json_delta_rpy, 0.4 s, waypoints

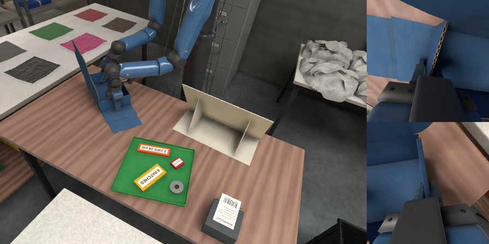R 490 -100 32, 49 -8 -87, 1 -100 10, 17. L 490 147 15, 0 0 -100, 1 -100 0, 22. Base. Camera 760 1062 863, -45 -55 -70, -84 52 12

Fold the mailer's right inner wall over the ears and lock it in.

{"right": {"position": {"x": -0.4, "y": -0.6, "z": -21.9}, "rotation": {"roll": -0.6, "pitch": 1.5, "yaw": -0.5}, "grip": 0.34}, "left": {"position": {"x": 0.9, "y": -0.3, "z": -0.7}, "rotation": {"roll": -0.1, "pitch": -0.6, "yaw": 0.0}, "grip": 0.24}, "base": {"forward": -0.1, "left": 0.5, "turn_left": 0.0}}
